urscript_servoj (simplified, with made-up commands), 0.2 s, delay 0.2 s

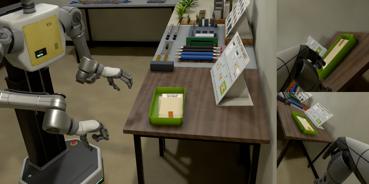R joints 61 65 -66 88 122 -40 -51, 697 -264 149, 10 22 -97, 41 88 24, 39, tips 12 13 134, 16 89 135, 7 47 80, -11 43 71. L joints 1 13 -46 128 -52 -100 47, 450 199 114, 27 37 -89, -87 -31 -39, 59, tips 12 -13 134, 25 -89 135, 7 -88 135, -12 -89 131. Torso joints 712. Base. Camera 1540 -1010 1000, -55 67 -49, 80 60 -7
right: servoj([1.0577, 1.1267, -1.1545, 1.5300, 2.1327, -0.6983, -0.8859])
right: rq_move(160)
right: set_thumb([0.012, 0.013, 0.134])
right: set_index([0.016, 0.089, 0.135])
right: set_middle([0.007, 0.047, 0.080])
right: set_ring([-0.011, 0.043, 0.071])
left: servoj([0.0181, 0.2252, -0.8058, 2.2340, -0.9091, -1.7415, 0.8150])
left: rq_move(109)
left: set_thumb([0.012, -0.013, 0.134])
left: set_index([0.025, -0.089, 0.135])
left: set_middle([0.007, -0.088, 0.135])
left: set_ring([-0.012, -0.089, 0.131])
set_torso([0.712])
set_base([0.000, 0.000, 0.0000])

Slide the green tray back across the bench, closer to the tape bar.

right: servoj([1.0579, 1.1329, -1.1557, 1.5401, 2.1319, -0.6949, -0.8820])
right: rq_move(161)
right: set_thumb([0.013, 0.014, 0.134])
right: set_index([0.016, 0.088, 0.135])
right: set_middle([0.007, 0.047, 0.079])
right: set_ring([-0.011, 0.044, 0.071])
left: servoj([0.0158, 0.2251, -0.8087, 2.2390, -0.9130, -1.7443, 0.8132])
left: rq_move(110)
left: set_thumb([0.012, -0.014, 0.134])
left: set_ring([-0.012, -0.089, 0.132])
set_base([0.001, 0.000, 0.0002])
